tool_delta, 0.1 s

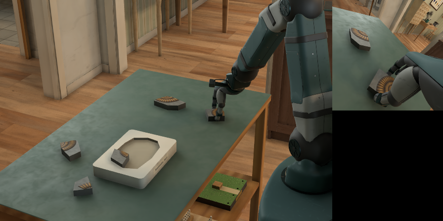R 146 862 1594, -23 97 -2, -9 0 100, 31, tips 15 15 124, 15 77 126, 6 45 63. Base. Camera 882, -1 47 88, 100 2 0

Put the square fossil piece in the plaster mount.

R499499500494517518485t501511499i501488498m500500500 B500500500
